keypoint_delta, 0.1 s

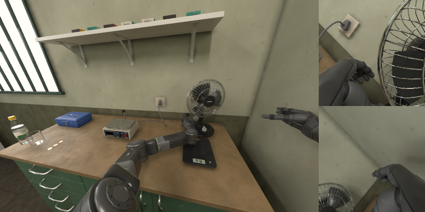R 462 213 396, -40 16 90, 91 -2 41, 96, tips 15 -12 123, 21 106 124, 4 106 125, -13 107 122, -28 104 102. L 232 385 707, 70 14 70, 67 18 -72, 58, tips 15 -10 124, 21 -83 125, 4 -84 125, -12 -84 122, -28 -86 109. Camera 505, -2 37 93, 100 5 0

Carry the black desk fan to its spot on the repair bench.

R500500500t500500500i500500500r500500500 L508503495500500502491499506t500501500r500500500l500500499
